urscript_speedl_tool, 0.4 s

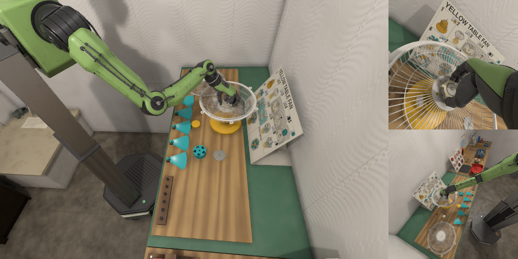R 118 722 714, 0 100 -9, 98 -2 -21, 43, tips 14 17 124, 24 73 125, 6 78 125, -10 40 60. Base. Camera 887, -5 79 61, 100 7 0

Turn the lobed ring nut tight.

speedl(in_tool([-0.001, -0.001, 0.001, 0.07, 0.22, 0.52]), a=5)
rq_move(180)
set_thumb([0.000, 0.000, 0.000])
set_index([0.000, 0.000, 0.000])
set_middle([0.000, 0.000, 0.000])
set_ring([0.000, 0.003, -0.004])
set_base([0.000, 0.000, 0.000])
